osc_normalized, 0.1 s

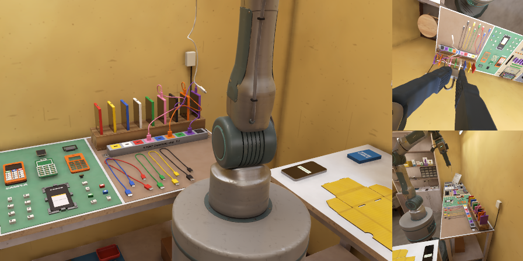R 402 93 594, 26 15 -95, -36 93 5, 14. Base. Camera -764 212 622, 91 -11 -39, -11 -99 3

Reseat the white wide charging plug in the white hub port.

[-0.019, -0.028, -0.004, 0.005, -0.004, -0.005, 1.00, 0.000, 0.000, 0.000]
